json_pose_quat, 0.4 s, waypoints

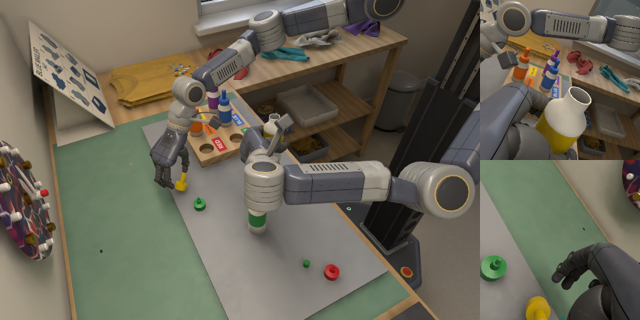R 705 -186 70, 0 0 -100, 87 50 0, 49, tips 15 12 123, 24 75 126, 6 75 125, -10 40 66, -21 39 59. L 484 -37 233, -82 -29 -50, -34 94 0, 18, tips 16 -27 124, 24 -59 125, 7 -62 124, -10 -43 56, -22 -42 51. Base. Camera 804 423 731, -31 -63 -71, -89 45 -1
{"right": {"position": [0.705, -0.186, 0.070], "rotation": [0.000, -0.499, -0.866, 0.002], "gripper": 0.049, "thumb": [0.015, 0.012, 0.123], "index": [0.024, 0.075, 0.126], "middle": [0.006, 0.075, 0.125], "ring": [-0.010, 0.040, 0.066], "little": [-0.021, 0.039, 0.059]}, "left": {"position": [0.484, -0.037, 0.233], "rotation": [0.495, 0.150, -0.851, 0.085], "gripper": 0.018, "thumb": [0.016, -0.027, 0.124], "index": [0.024, -0.059, 0.125], "middle": [0.007, -0.062, 0.124], "ring": [-0.010, -0.043, 0.056], "little": [-0.022, -0.042, 0.051]}, "base": [0.000, 0.000, 0.000]}

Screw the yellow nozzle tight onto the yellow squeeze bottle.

{"right": {"position": [0.704, -0.186, 0.055], "rotation": [0.000, -0.499, -0.866, 0.001], "gripper": 0.043, "thumb": [0.015, 0.017, 0.124], "index": [0.024, 0.076, 0.126], "little": [-0.021, 0.038, 0.059]}, "left": {"gripper": 0.003, "thumb": [0.016, -0.037, 0.122], "index": [0.023, -0.055, 0.124], "middle": [0.006, -0.056, 0.122], "ring": [-0.010, -0.042, 0.056], "little": [-0.021, -0.041, 0.052]}}
